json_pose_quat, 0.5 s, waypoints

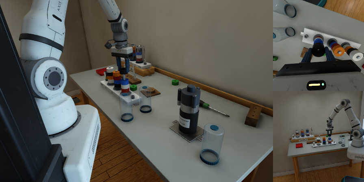R 474 -223 171, -1 0 -100, 63 78 0, 44. Base. Camera -412 -259 465, 90 -3 -44, -6 -100 -6
{"arm": {"position": [0.474, -0.223, 0.171], "rotation": [0.003, -0.334, -0.943, -0.001], "gripper": 0.044}, "base": [0.000, 0.000, 0.000]}

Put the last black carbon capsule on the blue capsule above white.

{"arm": {"position": [0.474, -0.223, 0.136], "gripper": 0.039}, "base": [0.000, 0.000, 0.001]}
